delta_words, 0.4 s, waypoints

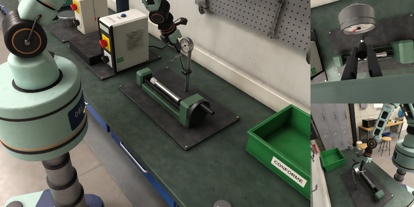R 109 647 1190, 39 87 29, 59 0 -81, 17. Camera 919, 0 63 78, 100 0 0

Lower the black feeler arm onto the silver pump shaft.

R left 63 down 60 near 47 tipaway 2 tipright 3 close 4
